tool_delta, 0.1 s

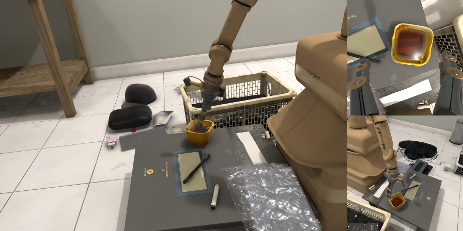R 47 453 844, -27 96 12, 28 -4 96, 106, tips 0 -63 122, 10 63 123, -10 63 123. Camera 708, -5 46 88, 99 12 0

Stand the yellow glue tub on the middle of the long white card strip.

R502512500498501522500t500500500i500500500m500500500
